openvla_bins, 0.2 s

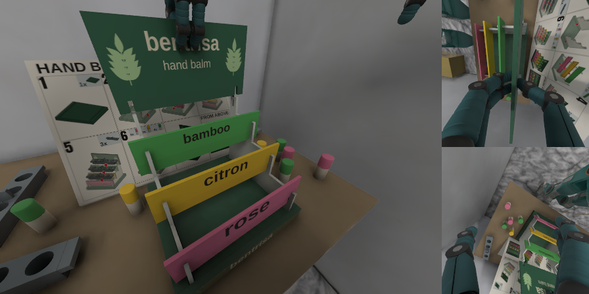R 267 -180 180, -1 83 55, -46 49 -74, 126, tips 0 -75 146, 12 74 147, -12 74 147. L -56 -173 233, 5 88 47, -52 -38 76, 0, tips 0 9 144, 12 -8 146, -12 -8 146. Base. Head -30 33. Camera 292, 0 -84 -55

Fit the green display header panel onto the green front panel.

128 128 128 128 128 128 255 128 128 128 128 128 128 128 128 128 128 137 134 128 128 128 0 128 128 128 128 128 128 128 128 128 128 128 128 128 128
